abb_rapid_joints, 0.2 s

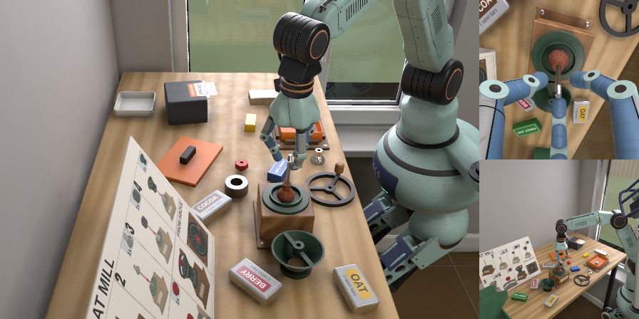R joints -33 17 81 -6 74 -118, 428 270 184, -1 0 -100, -89 46 1, 29, tips 0 -23 147, 20 11 146, -19 11 146. Torso joints 216. Base. Camera 725 1061 792, -19 -78 -59, -98 22 3
MoveAbsJ [-33.1,17.3,81.0,-5.6,73.8,-118.2], vmax, fine, tool0;
g_MoveTo 29.2;
Set_thumb [0.0,-22.8,146.7];
Set_index [19.8,11.2,146.4];
Set_middle [-19.3,10.9,146.2];
Set_torso [215.8];
Set_base [0.0,0.0,0.0];

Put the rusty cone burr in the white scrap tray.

MoveAbsJ [-32.5,18.8,86.0,-5.5,67.0,-118.2], vmax, fine, tool0;
g_MoveTo 29.4;
Set_thumb [0.0,-23.2,146.8];
Set_index [20.4,11.5,146.4];
Set_middle [-19.7,11.1,146.3];
Set_base [-0.1,0.1,0.0];
